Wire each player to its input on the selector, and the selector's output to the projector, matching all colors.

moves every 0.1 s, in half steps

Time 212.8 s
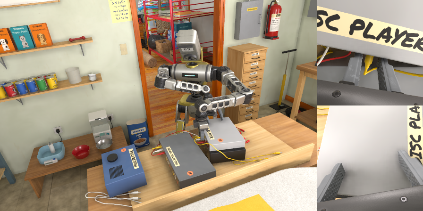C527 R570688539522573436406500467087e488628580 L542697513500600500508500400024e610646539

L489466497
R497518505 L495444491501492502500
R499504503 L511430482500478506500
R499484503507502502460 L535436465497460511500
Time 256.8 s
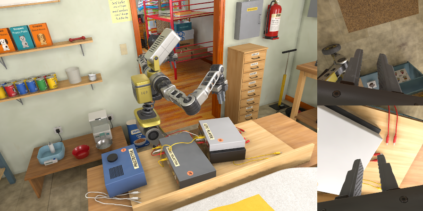C527 R580659549517599500569488572024e527633500 L515659740514599510598488486024e443634745

B501500476
R499500497 L501498498500502500500 B500500465
B499500454
R499500497 B499500445
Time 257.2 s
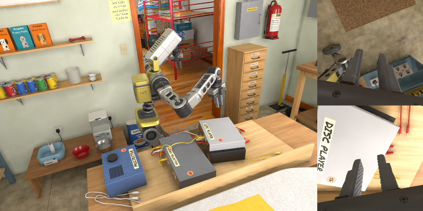C527 R572659536517599498577488563024e515633494 L530658733515599508596488473024e456634747

L501500498 B500500438
B500500432
R500500500 B500500426
R498500500 L500500500 B500500422
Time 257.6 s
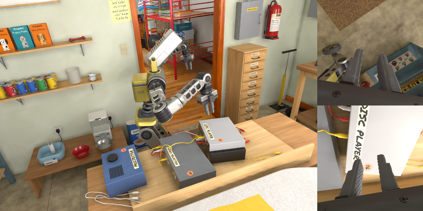C527 R553659516516599495588488546024e490633487 L553659717516599505588488454024e482634747

B500500420
B500500419
B500500420
L500500500 B500500423
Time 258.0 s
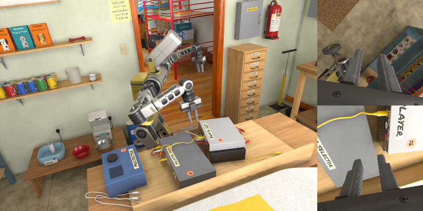C527 R526659499515599491596488524024e458633485 L574659694517599501575488435024e513634739

B500500427
B500500433
B500500440
B500500448
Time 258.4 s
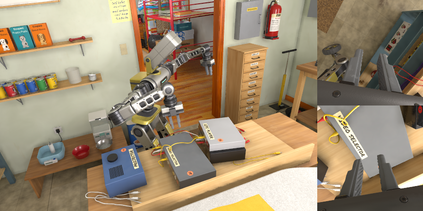C527 R503659489513599488599488505024e432633490 L587659671517599498561488422024e537634727

B500500457
R503500501 B500500467
L499500503 B500500478
B500500490
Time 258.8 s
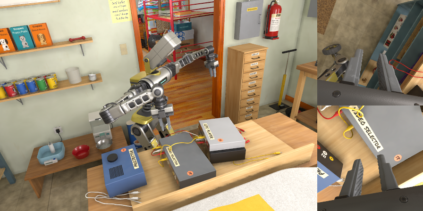C527 R492659487511599487599488496024e419633494 L591659661516599497554488416024e548634719

R502500499 L499500503
hold
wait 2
E499500
E488500
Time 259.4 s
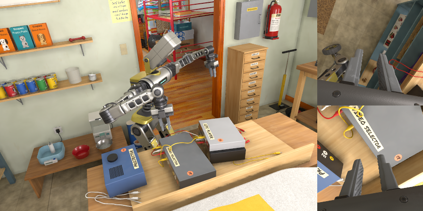C527 R492659486511599487599488496024e419633494 L591659661516599496554488416024e548634719

E461500
E427500
E398500
E384500
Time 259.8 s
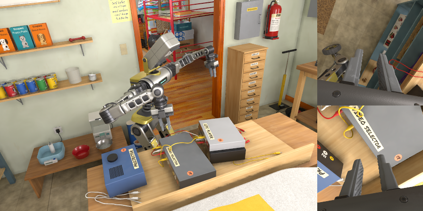C527 R492659486511599487599488496024e419633494 L591659661516599496554488416024e548634719

E389500
E412500
hold
hold
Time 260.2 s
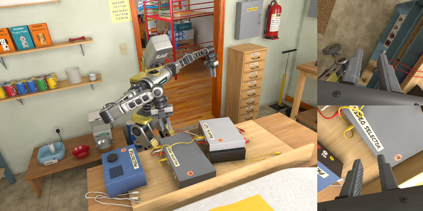C527 R492659486511599487599488496024e419633494 L591659661516599496554488416024e548634719

hold
hold
hold
hold
hold
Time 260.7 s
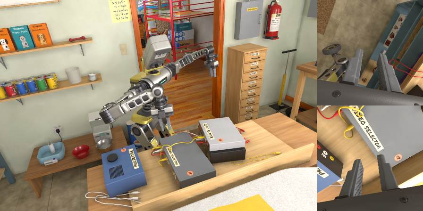C527 R492659486511599487599488496024e419633494 L591659661516599496554488416024e548634719

R494504493500514500500
R487510485500532500500
R479518474500554500500
R473524467500570500500
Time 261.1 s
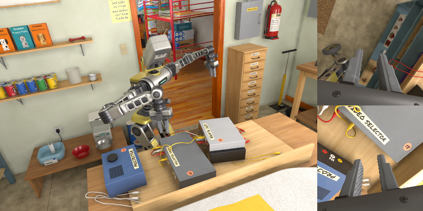C527 R489661483507599485594488468024e418633494 L591659661516599496554488416024e548634719

R470526466501578498500
R468526465501580498500
R468526465500580500500
R470526466500580500500
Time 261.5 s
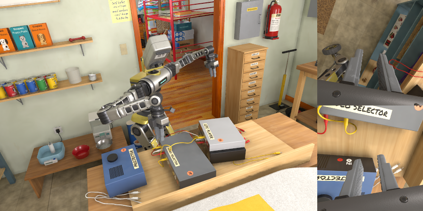C527 R482667475498599483560488421024e415634496 L591659661516599496554488416024e548634719

R470524466498582499500
R468524465498582499500
R469524468498580499500
R469526468500580500500
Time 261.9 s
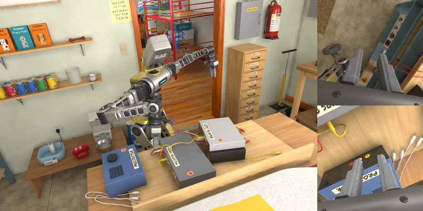C527 R475672468490599486505487401024e414635496 L591659661516599496554488416024e548634719

R469524468500580500500
R471524468498582499500
R471524468498582499500
R471524468498580499500
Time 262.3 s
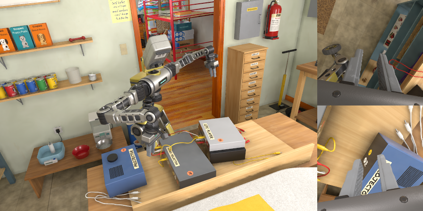C527 R469677461484599494448487416024e414635496 L591659661516599496554488416024e548634719

R471524468498580499500
R473524469499580502500
R473524469499580502500
R473524467497580501500
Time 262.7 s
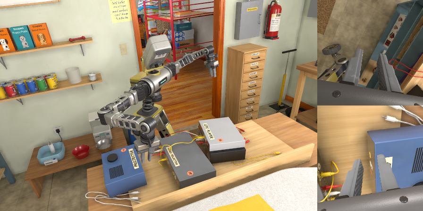C527 R463683454483598504410486459024e415635496 L591659661516599496554488416024e548634719

R473524467498580499500
R473524467500580500500
R473526467499582502500
R475526468499582502500
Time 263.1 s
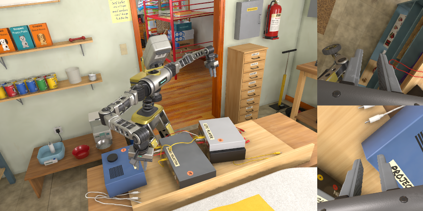C527 R458687448487598512402486510024e417636495 L591659661516599496554488416024e548634719

R475524468499580502500
R475524468497580501500
R474526466497580501500
R474528466499580502500
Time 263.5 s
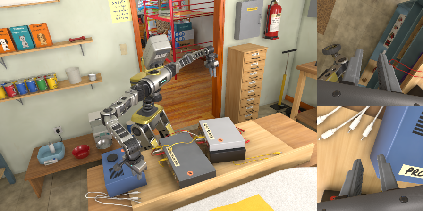C527 R453693441495598517425485564024e419636494 L591659661516599496554488416024e548634719

R477530465500580500500
R474530466500580500500e517498493 Le500502500
R474528466499580502500
R475526464499580502500
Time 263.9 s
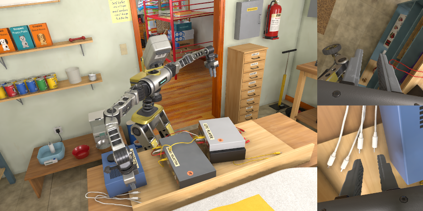C527 R448699434505598517472485595024e422637492 L591659661516599496554488416024e548634719

R479522470500562500500
R487516481500542500500
R494508490500522500500
hold
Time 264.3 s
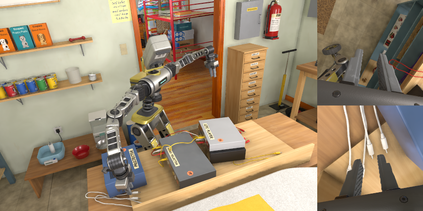C527 R444703429510598515506484599024e426638491 L591659661516599496554488416024e548634719

hold
hold
hold
R521514503498500504494
R542530505496502505500
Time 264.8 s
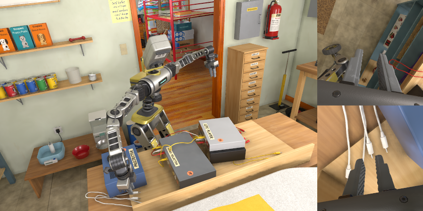C527 R446704430509598515507485599018e426638491 L591659661517599496554488416024e548634719

R555548506496502505500
R552558507496504505500
R536562508
R514558507
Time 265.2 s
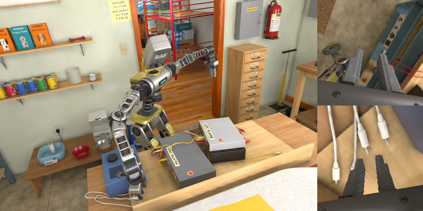C527 R456717431506599512509488599018e430640490 L591659661516599496554488416024e548634719

R491538505
R476516504
R468502502
R468500502
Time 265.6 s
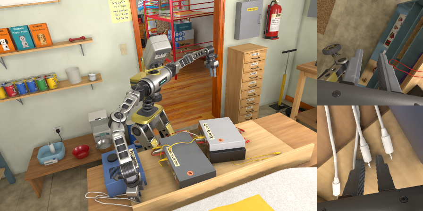C527 R451720432506599512509488599018e428642491 L591659661516599496554488416024e548634719

R472502502
R476504504
R484502501
hold
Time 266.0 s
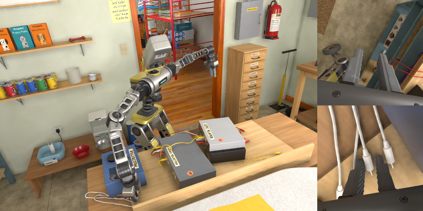C527 R447720432507599511509488599018e426641491 L591659661516599496554488417024e548634719

R496502500
hold
hold
R496502500
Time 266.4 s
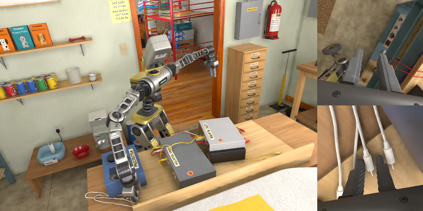C527 R447720432507599511509488599018e426641491 L591659661516599496554488416024e548634719

R494502499501500503481
R493502497
R496502498
hold
hold
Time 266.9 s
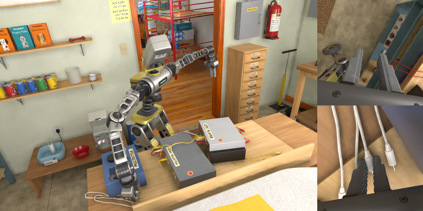C527 R446721432506599512509488599010e426641491 L591659661516599496554488416024e548634719

hold
R502480501 L490504480498498504500
R502454501 L478510454497498507500
R504424502e485490504 L463518425495498511500e539500470
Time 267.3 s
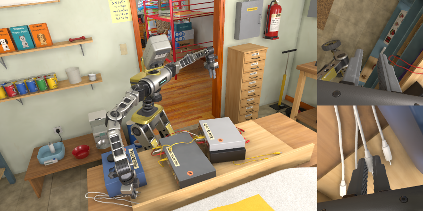C527 R446714432506599512509488599010e424640492 L588660655513599495555489417024e550634717

R505404504e465482512 L452524404494496513500e550502455
R503384508498500499500e475486510 L446526390493494514500e560504444
R509380513498498499500e469484514 L443528387492494516500
R529410541498490499500e463486518 L444526385490494517500
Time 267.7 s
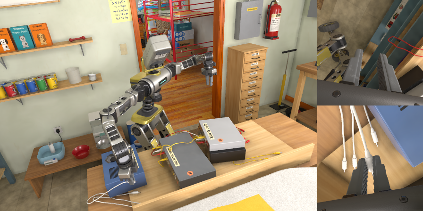C527 R448691435506599511507489599010e417637495 L577666631503600490559491420024e562635706

R550442568496484500500 L443526387490494517500
R563472587494480499500 L443526387490494517500
R569492597495478497500 L444526385490494515500
R572502601496476498500 L446526386489494515500
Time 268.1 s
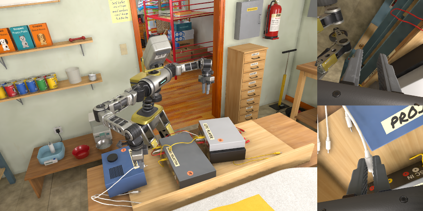C527 R461686453504600506493494600010e408633500 L565671607492598484564493423024e574638687

R572506601496476498500 L446526386489496515500
R567524596496478498500 L446526386488496516500
R562550589496480498500e500532500 L444526385488494516500e510516447
R552576573497484496500e507534494 L446526386489494515500e507518406
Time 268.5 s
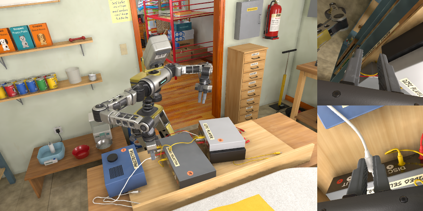C527 R473691470504600503479498598010e406633501 L553677583481595475567494426024e579642667

R551594566497486496500 L447522384491496514500e501530396
R538586551496488498500 L445526383490496515500
R519556531 L449526385489494515500
R508526515501496498500 L446524386487494514500
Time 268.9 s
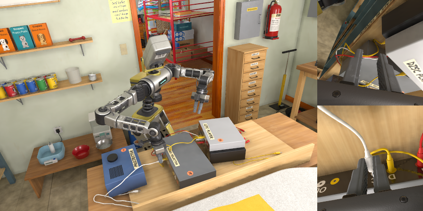C527 R479706479505600501472500596010e409637499 L542681561473591470570497428024e577648645

L447524384487494514540
R500502500 L449524385487496514540
R500500500 L449524385487496514540
L449524385487494514531
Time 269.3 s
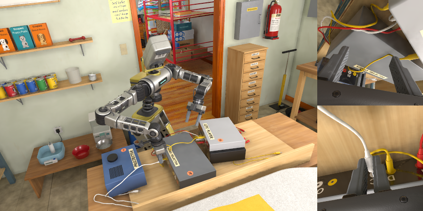C527 R480707480505600502471500596010e409637499 L529687534463584460572499431081e570654626

L451526384487494514500
L452524386485496513500
L455526394486496511500
L469538425490496506500
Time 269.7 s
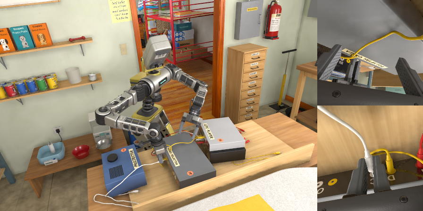C527 R480707480505600502471500596010e409637499 L518692511457577453574500433088e557658609

L487550458494496504500
L499548484
L502540496
L502532501
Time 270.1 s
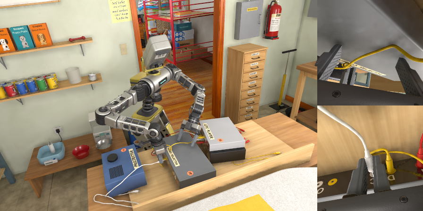C527 R480707480505600502471500596010e409637499 L517701508457575451575500434088e552662606

L504526500500500500500
L504524500
hold
hold
hold
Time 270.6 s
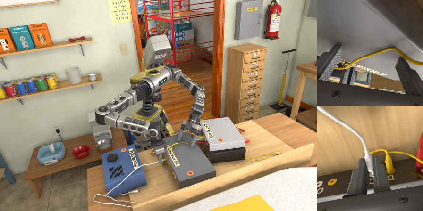C527 R480707480505600502471500596010e409637499 L517701508456574450575500434088e552663607

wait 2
R502502496
hold
R504502497
hold
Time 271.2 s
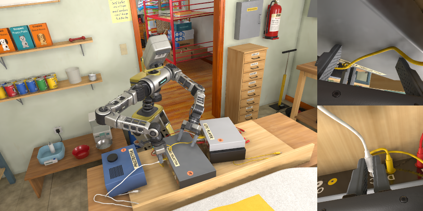C527 R480707480505600502471500596010e410637499 L517701508456574450575500434088e552663607

hold
hold
R511502501
R521506503499500502500
R519514502
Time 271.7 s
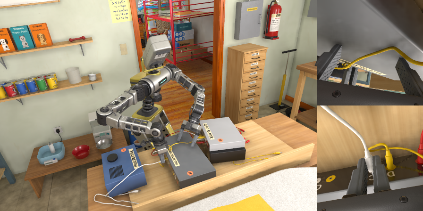C527 R483708481504600501471500596010e412637498 L517701508456574450575500434088e552663607

R506524501
R501528498
R501526498
R507518499
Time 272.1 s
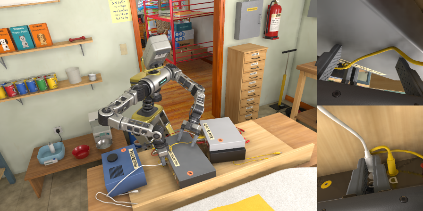C527 R483713481504600501471500596010e414637497 L517701508456574450575500434088e552663607

R513508502
hold
hold
hold
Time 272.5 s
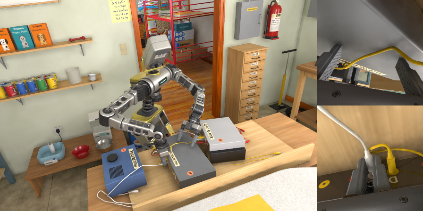C527 R484713481504600501471500596010e415637496 L517701508456574450575500434088e552663607

R514502502 L500526500
R524502505 L498526499
R532502507 L494528499
R534502507 L488530501
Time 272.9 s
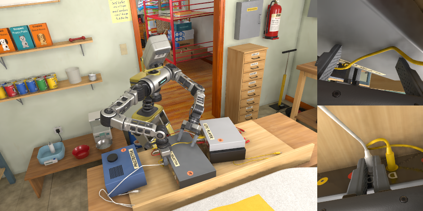C527 R486713482502600501472500596010e417638495 L517701508456574450575500434088e552663607

R531502506
R526502506
hold
R528502507
R524502505
R519502502
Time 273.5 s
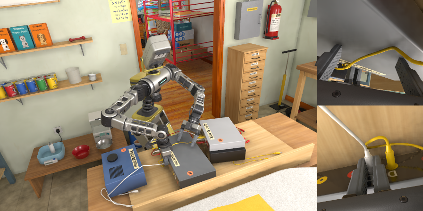C527 R487713482501600500472500596010e418638494 L517701508456574450575500434088e552663607

R513502502 L493530501
R505502498 L496530503
R499502497 L502530505
hold
